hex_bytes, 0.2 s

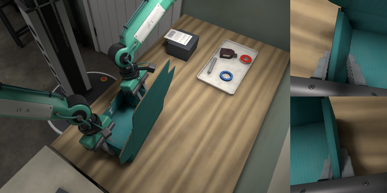R -117 697 288, 39 90 -20, -47 0 -88, 9. L -7 678 488, 38 90 -21, -47 -1 -88, 32. Base. Camera 1502, -1 81 59, 100 1 0

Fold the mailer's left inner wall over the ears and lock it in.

800800800800800800FFF7DB7A884E80983D803B667FF7FF7FD
